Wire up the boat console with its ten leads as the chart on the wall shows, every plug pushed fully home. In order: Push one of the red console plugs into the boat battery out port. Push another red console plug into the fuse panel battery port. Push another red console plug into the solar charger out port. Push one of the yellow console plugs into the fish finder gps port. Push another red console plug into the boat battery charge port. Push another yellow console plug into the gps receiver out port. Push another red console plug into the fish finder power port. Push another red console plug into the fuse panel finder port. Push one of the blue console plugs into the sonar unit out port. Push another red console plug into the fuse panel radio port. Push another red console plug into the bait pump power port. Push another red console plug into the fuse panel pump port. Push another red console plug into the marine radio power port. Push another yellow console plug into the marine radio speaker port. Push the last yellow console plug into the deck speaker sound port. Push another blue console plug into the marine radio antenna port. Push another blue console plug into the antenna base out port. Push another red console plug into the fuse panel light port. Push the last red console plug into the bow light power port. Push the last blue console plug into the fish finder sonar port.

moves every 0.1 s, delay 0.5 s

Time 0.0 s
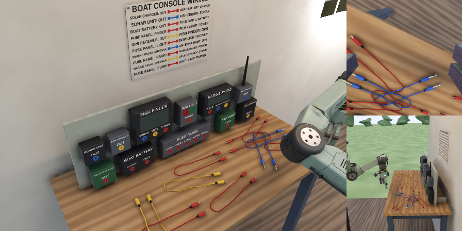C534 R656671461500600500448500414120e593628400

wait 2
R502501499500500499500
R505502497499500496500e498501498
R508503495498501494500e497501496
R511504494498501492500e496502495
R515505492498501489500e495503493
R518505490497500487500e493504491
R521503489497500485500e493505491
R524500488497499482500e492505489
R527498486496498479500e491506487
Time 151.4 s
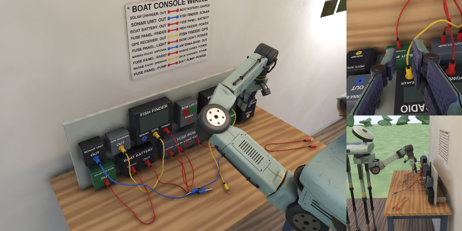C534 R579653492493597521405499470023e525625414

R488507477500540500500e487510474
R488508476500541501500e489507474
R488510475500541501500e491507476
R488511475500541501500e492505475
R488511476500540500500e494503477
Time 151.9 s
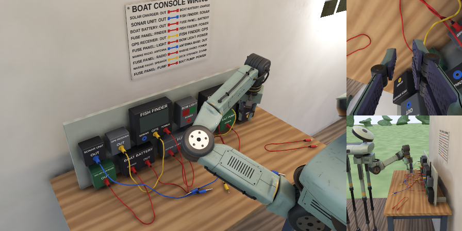C534 R574657478505598521408497539022e516634404

R488510476500540500500e495502478
R488511475501542500500e496501478
R488511475501542500500e498497479
R487511475501541500500e499496480
R487514475501541500500e500495480
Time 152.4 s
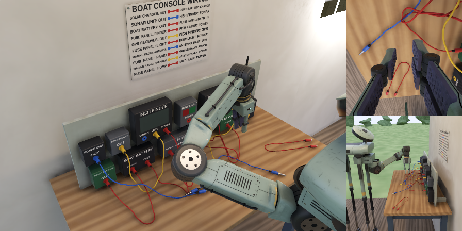C534 R567662464518598511469495595023e509639387

R487518476501541500500e500496481
R487527476500540500500e500498481
R487538477500539499500e500501481
R488543480500535499500e499506484
R491541485501528500500e496517490
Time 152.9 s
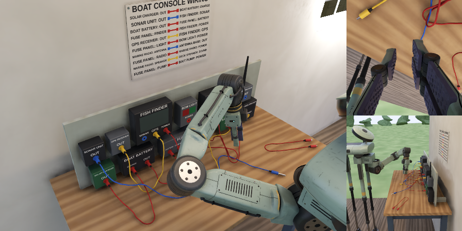C534 R560669450522598497544493589023e507638375

R494534490501519500500e496520495
R496525494500512500500e497516498
R497515497500506500500e498510498
R499506499500502500500
hold
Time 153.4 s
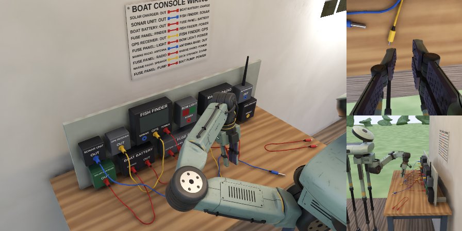C534 R553687438516597484592492539023e506642366

hold
R500505500
R501510500
R501515499500501500500
R501518499
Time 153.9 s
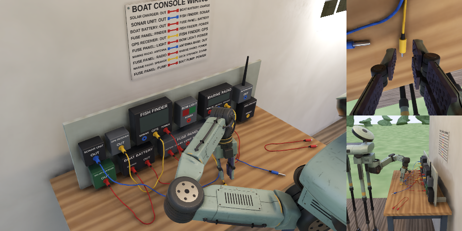C534 R551697436513597482597491524023e505647365

R501518499e499507498
R500516500
R500511500
R500508500
hold
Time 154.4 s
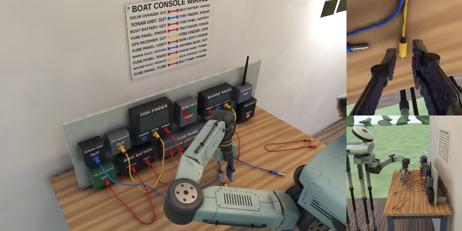C534 R552702435513597482597491523023e505651365

hold
R500502500
hold
R500502500500500500478
hold
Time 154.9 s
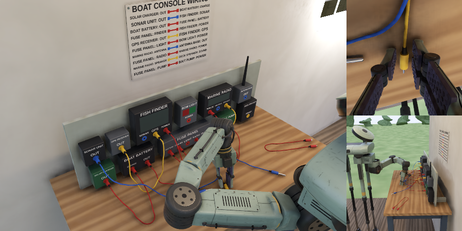C534 R552708435513597482597491523022e505653365

hold
hold
hold
hold
hold
hold
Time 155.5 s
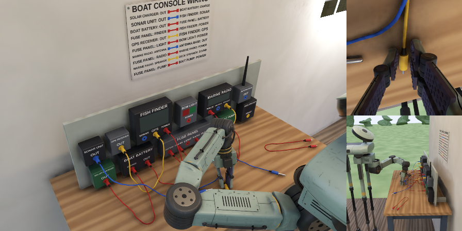C534 R552708435513597482597491523012e505653365

R499500500
R501493501
R505484503500498500500
R513475509500491500500e502482511
R522471515499483501500e503474518
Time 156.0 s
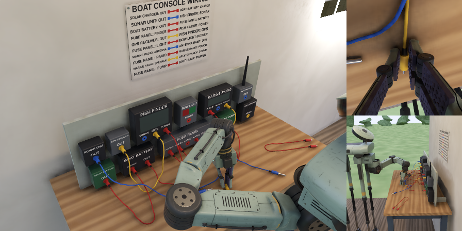C534 R552709435514597482597491523011e505653365

R532470521499472501500e505471523
R539471525500464500500e508469524
R542473529500459500500e511465525
R542477533500458500500e511474530
R542482536500457500500e509490537
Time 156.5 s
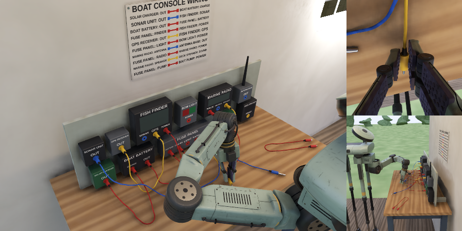C534 R558699439515598483593492536011e506646370

R541487540500457499500e510499543
R540492543499457499500e513501547
R538495544499458500500e517499548
R538497545500457500500e521499549
R538498546501457500500e525502550
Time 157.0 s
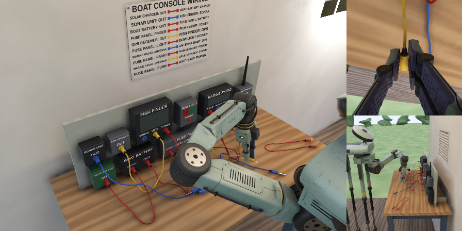C534 R580685455521598496544494589011e511631387

R534500544501458499500e526506546
R529502543500458499500e529501541
R522506543500457499500e529502537
R515509541500457499500e528501531
R508513539501457499500
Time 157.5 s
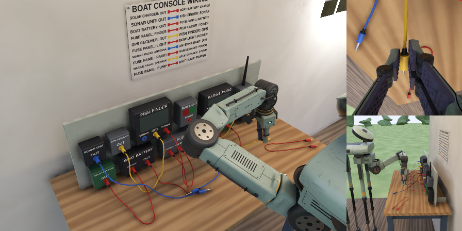C534 R601682479518598511466496594011e522631414

R503515538501458500500e525508526
R500517537501458500500e524512525
R497519538501458499500
R495518537501459500500
R494518536501461500500
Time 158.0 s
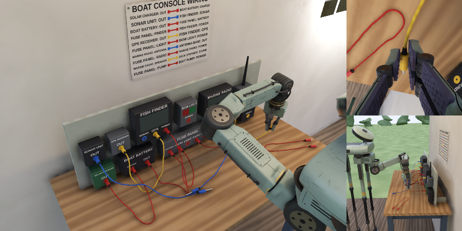C534 R612685499508598519412498548011e535632430

R493516534501467500500e527507517
R490514531501474500500e523506513
R489509525502485500500
R489505517
R492502509
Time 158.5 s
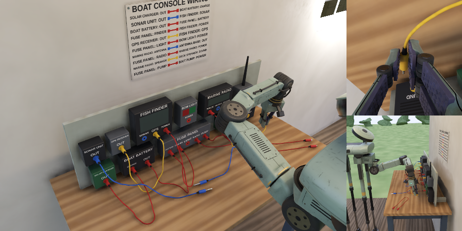C534 R612695522492598519407499464011e553637446

hold
hold
hold
R498501503499499500500
R496501506499497500500
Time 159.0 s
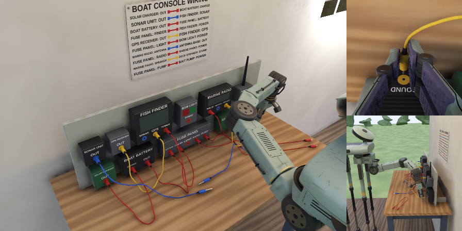C534 R608699533488598518418501443011e560640450

R496501506499498499500
R497501505
R497500504
R498500504
hold
hold
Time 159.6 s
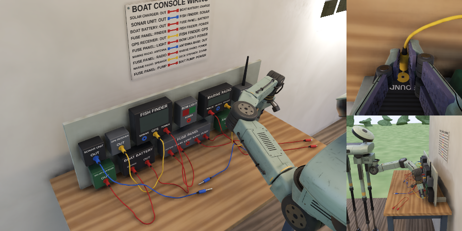C534 R607699535488598517419500441011e562641451

hold
hold
R497501503
R496501505
R495501507
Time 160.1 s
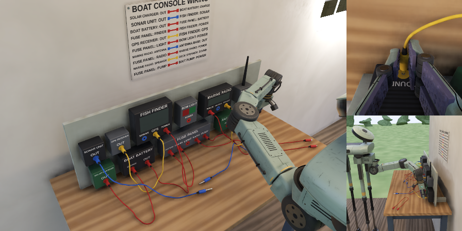C534 R606699536488598516419500441011e563641451

R494501507
R495501507
R495501507
R495502507
hold
R499501500
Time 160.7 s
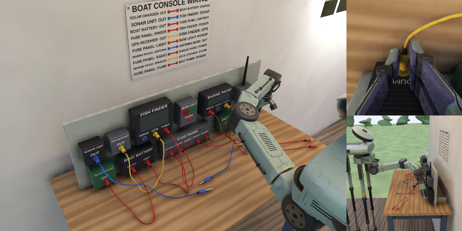C534 R605699538489598516419500441011e563642452

R501501498
R501501497
hold
hold
R501501498499499500511
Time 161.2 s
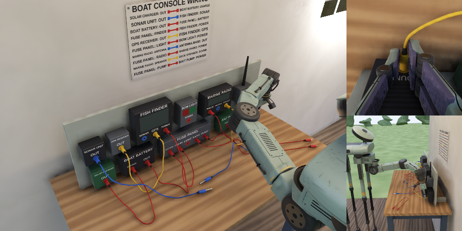C534 R604699539489598516419500441011e564643452

hold
hold
R500500499
hold
hold
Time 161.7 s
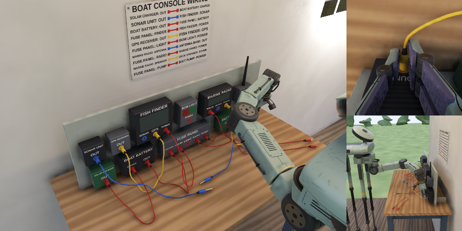C534 R604699539488598517419501441011e563642452

R503497497e500495499
R507492490e498489497
R512483483
R515475478
R519466472499498500500
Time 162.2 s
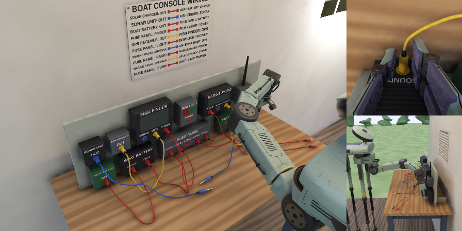C534 R604699538488598517420500441023e563642452

R521461468499494500500
R513458463499490501500e497471487
R497459459499485501500e487475483
R481461459499482501500e479484482
R469463462498480500500e475485478
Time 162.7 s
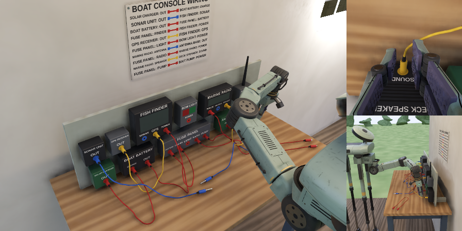C534 R611689528488598517420500440023e561634449

R463467465498480500500e475482474
R460470464498479501500e475481471
R458479461497478501500e473484468
R455490459497476501500e470489464
R454498458498476500500e469493461
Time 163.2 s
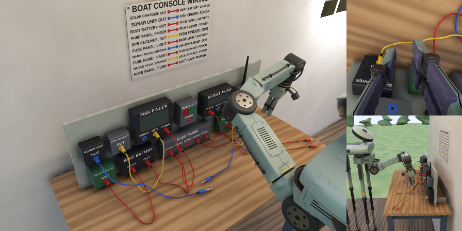C534 R607667507483598512440499420023e552622439

R454501458498476500500e469495459
R454503457497475500500e471497457
R455507458497476500500e474499456
R455511459498477500500e476502454
R456513459498477500500e478504453
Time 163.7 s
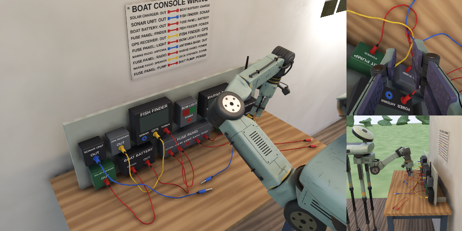C534 R587658488479598503473497404023e540616424

R458519461498477500500e481507455
R461530464498479500500e482512458
R466540469498482499500e484517464
R472546475498485499500
R477547481499489500500
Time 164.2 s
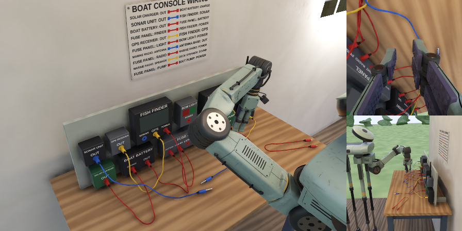C534 R559662463481598490521494402023e521615395

R484543488499493500500
R489537492499494500500
R493528495500496500500
R497516496
hold
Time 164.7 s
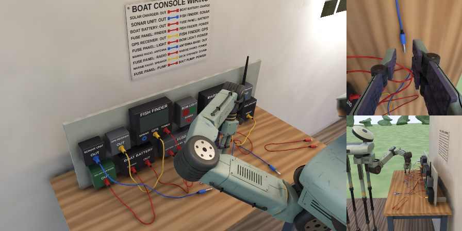C534 R542684448486598483550492414023e512625376

hold
hold
hold
R500505501500499500500e501497501
R500511501e500501503
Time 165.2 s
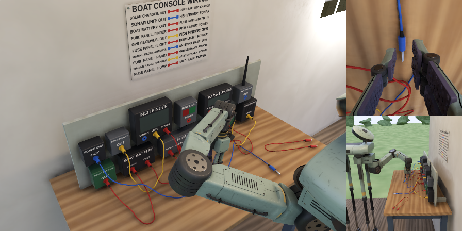C534 R539697445488597481555491417023e510631374

R500515501500499500500
R501518501500499500500
R501518501500499500500
R500515501
R500512500
R500508500
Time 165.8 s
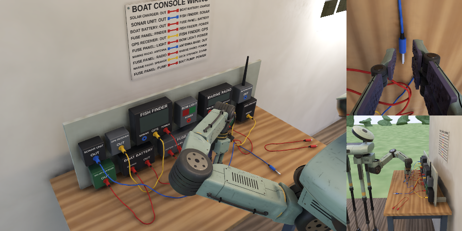C534 R539700445488597481556491418023e509632375

R501504500
hold
hold
R500502500500500500477
hold
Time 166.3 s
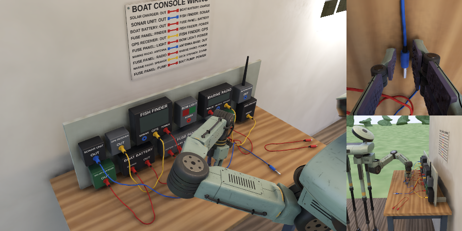C534 R539708446488597481557491418023e508636376

hold
hold
R499501501500500500500
hold
hold
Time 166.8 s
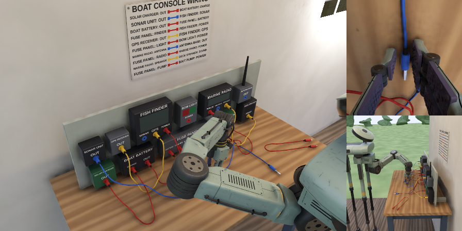C534 R539708445488597481557492418020e508636376

hold
R501497500
R502490500
R506480500500502500500
R510471501500505500500e505484501
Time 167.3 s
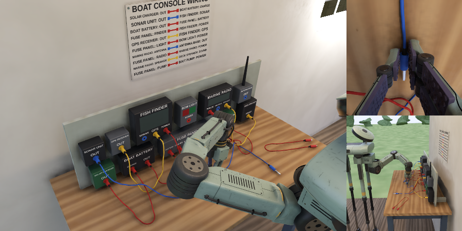C534 R539708446488597481557491418012e508636376

R516464502500511500500e507481504
R522457505500518501500e508480508
R528456510501523501500e509482515
R532457516501526500500e510483522
R535459522501528500500
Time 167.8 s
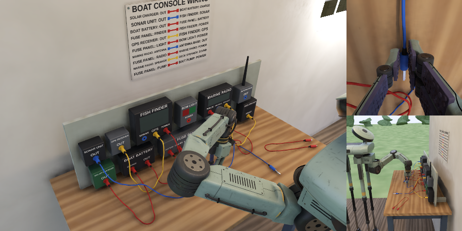C534 R541701446487598482554492416011e509632376

R536463526501528500500
R535466533501530500500
R530470540502532500500
R520478545502533500500e513501535
R511487549503536499500e509508530
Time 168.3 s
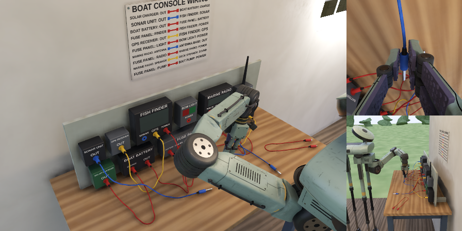C534 R555679451481598490520494402011e514623382

R500497549503538499500e502517523
R491505546503537499500
R485509541502531499500
R483509535502520499500
R485507528502511500500
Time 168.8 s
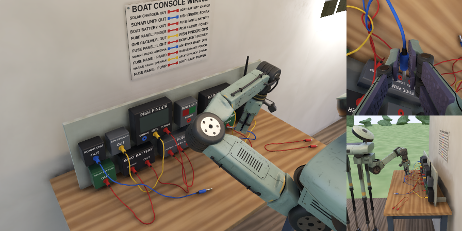C534 R571663474480598507454497411011e522621406

R487504519
R491502511e501500502
R497501505e501498500
R499501501500500500500
hold
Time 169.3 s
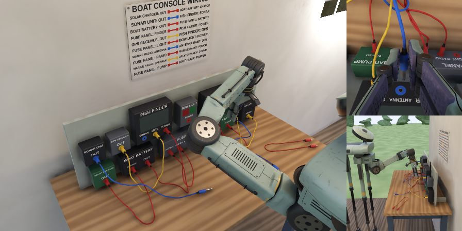C534 R564666495488598517419500442011e522632413

hold
hold
R499500503
R498499506
R497500506
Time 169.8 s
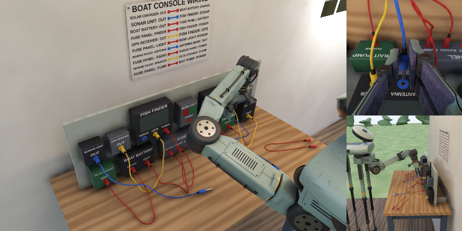C534 R562667498488598518418500443011e522632414

R496500506
R496500506
R496500506
R495500507
R495500507
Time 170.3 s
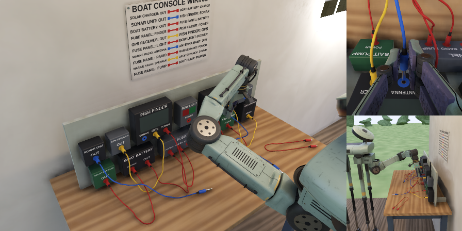C534 R561667500488598517418500443011e523632415

R495500507
R494500508
R494500509
R494500509
R493500511
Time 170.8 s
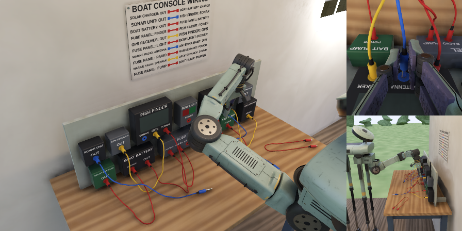C534 R559667503488598517418500443011e524633417

R493501510
R495500507e501497500
hold
R499500502
R501500499
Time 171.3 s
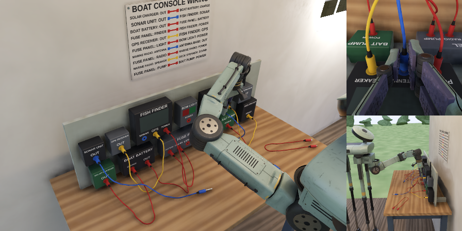C534 R557666506488598516418500442011e525633419

R501500498
hold
R501500499
hold
R501500499500500500511
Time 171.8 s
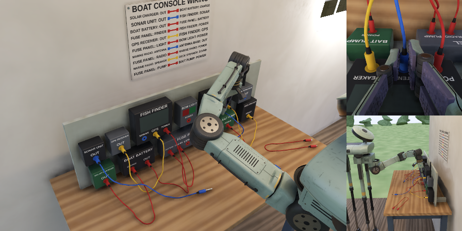C534 R556667507488598517418500442011e525632419

hold
hold
hold
R501499499
R505496493
R510491486
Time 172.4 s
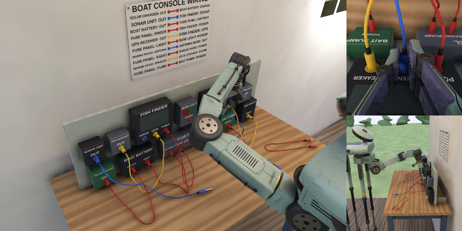C534 R557667506488598518418500443016e524632418

R514483479
R518475474500502500500e499485488
R523473467499511500500e498485485
R527476463499521500500e495492485
R527489469499531501500e492506491
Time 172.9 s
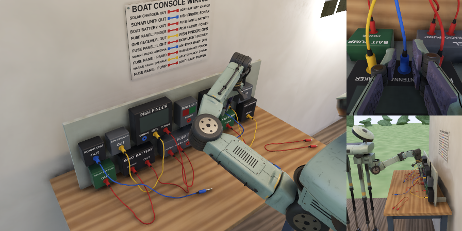C534 R558666505488598518418500443022e524632418

R525503477499538501500e492515497
R523511484498541501500e492520501
R520512488499541501500e494510497
R520512489499542501500e495509497
R519512488499541500500e495517502
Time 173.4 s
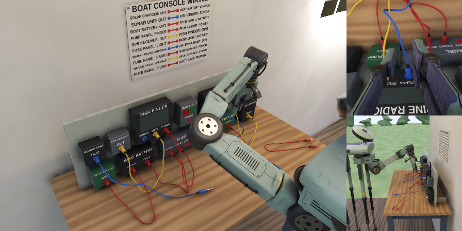C534 R570653488491597521408500462022e521627410

R520512489500540500500e496512501
R519512489501540501500e498508501
R519511488500540501500e499515507
R520511488500541500500e501518511
R519511489501540500500e501508506
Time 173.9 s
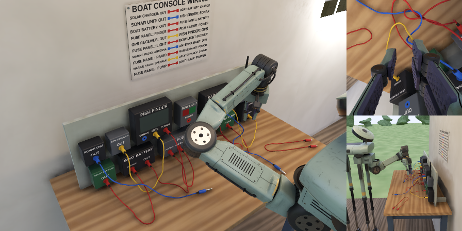C534 R582659479505598521407497538022e518636410

R519510488501541500500e503508509
R519510488501540501500e505512514
R519512489501541500500e505506511
R518516489501540500500e506505511
R517520489501540500500e507516516
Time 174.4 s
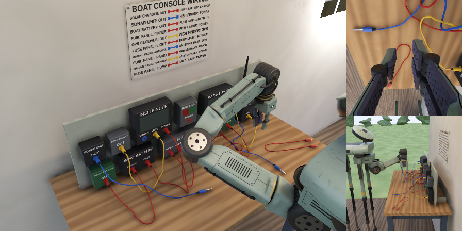C534 R593665473517598513460495591022e518641412

R518531489501539499500e508522517
R516540491500537499500e505516511
R513542492500531499500e504518509
R509538495501522500500e504520508
R506531497501514500500
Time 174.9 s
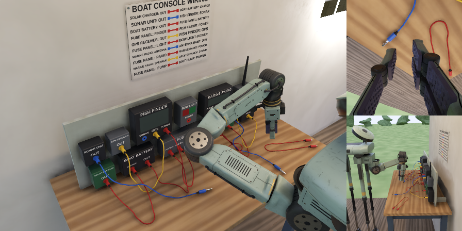C534 R603672466522598499535493593022e521647420

R502520499500508500500
R501510499
hold
hold
hold
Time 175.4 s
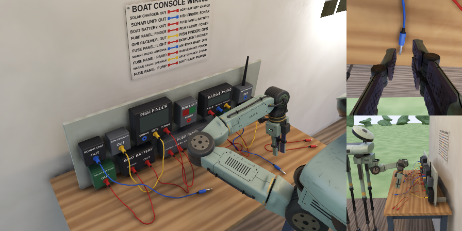C534 R610693462519598488580492560022e524658425

R500505500501501500500
R500510501501502500500
R501515501500503499500
R501518501
R501518500500502500500e499508499
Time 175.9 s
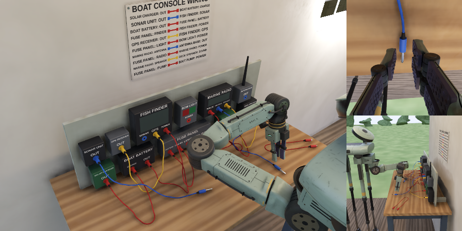C534 R610697462518597487583492556022e524660425

R500516500e501505500
R500512500e501504500
R500508500
R500504500
hold
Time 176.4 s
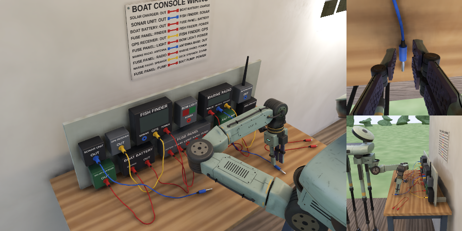C534 R611705462518597487585491552023e524664425

hold
R500502500500500500477
hold
hold
hold
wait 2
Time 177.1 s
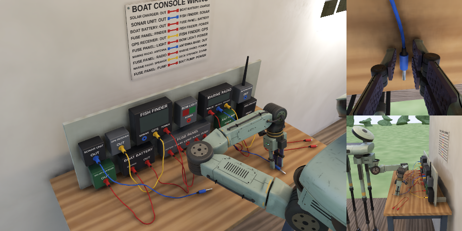C534 R611708462518597487585491552022e523666425

hold
hold
R499497500
R498489500
R498477503500495500500
